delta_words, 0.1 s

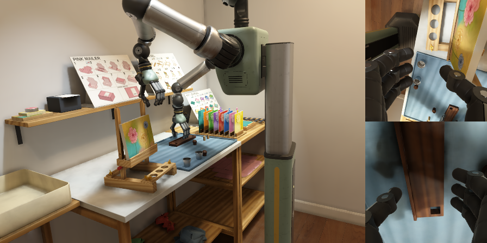R -47 500 1868, 0 100 0, 82 0 -57, 69, tips 0 -44 145, 23 43 147, 0 43 147, -23 43 147. L -145 192 1318, 16 98 -11, -89 19 42, 37, tips 0 28 145, 23 -26 147, 0 -26 147, -23 -26 147. Base. Camera 560, -1 21 98, 100 6 0

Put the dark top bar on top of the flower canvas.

R right 0 open 5t500497500i500502500m500502500r500502500 L right 0 open 1t500500500i500500500m500500500r500500500 B500500500
